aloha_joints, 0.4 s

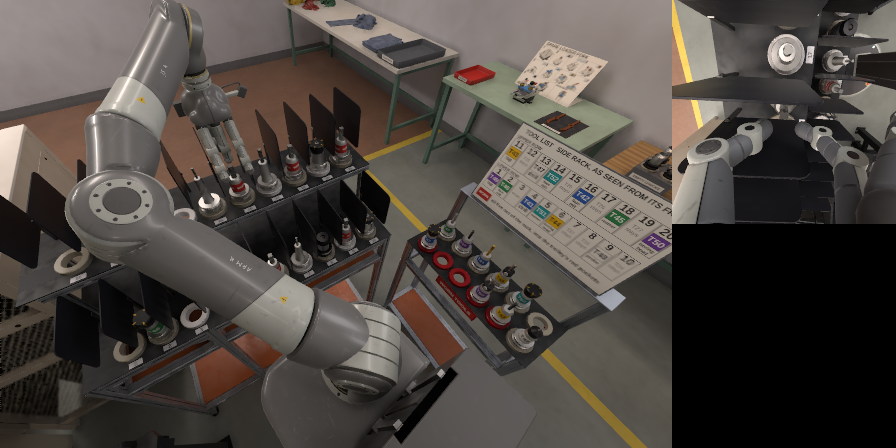R joints -38 59 -94 75 -75 -127 13, 656 -50 1386, 0 0 -100, -99 16 0, 28, tips 0 -27 176, 30 125 157, 0 25 178, -30 125 157. Torso joints 979. Base. Head -40 52. Camera -2 108 1841, 47 -40 -79, -64 -77 0
[-0.665, 1.031, -1.646, 1.303, -1.301, -2.209, 0.231, 0.18, 0.000, -0.027, 0.176, 0.030, 0.125, 0.157, 0.000, 0.025, 0.178, -0.030, 0.125, 0.157, 0.979, 0.000, 0.000, 0.000, -0.699, 0.908]

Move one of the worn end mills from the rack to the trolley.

[-0.699, 1.153, -1.667, 1.428, -1.251, -2.119, 0.109, 0.12, 0.000, -0.022, 0.176, 0.030, 0.125, 0.157, 0.000, 0.020, 0.178, -0.030, 0.124, 0.157, 0.979, 0.000, 0.000, 0.000, -0.700, 0.908]
